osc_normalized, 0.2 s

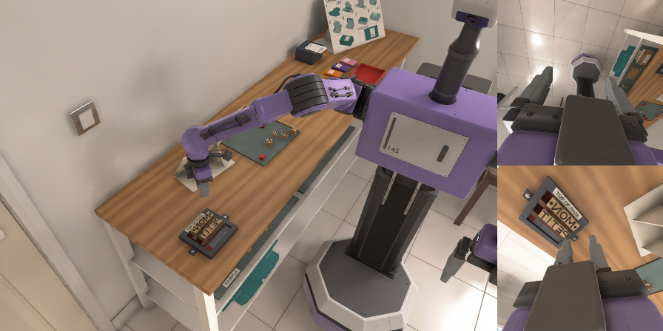R 457 -527 147, 1 1 -100, -54 -84 -1, 32. L 573 191 469, 0 0 -100, 0 -100 0, 94. Base. Camera 1018 36 1033, -58 -40 -71, -57 82 0

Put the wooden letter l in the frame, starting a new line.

[-0.312, -0.140, 0.115, -0.007, -0.006, -0.347, 0.32, 0.000, 0.000, 0.000, 0.000, 0.000, 0.000, -1.00, 0.000, 0.000, 0.000]
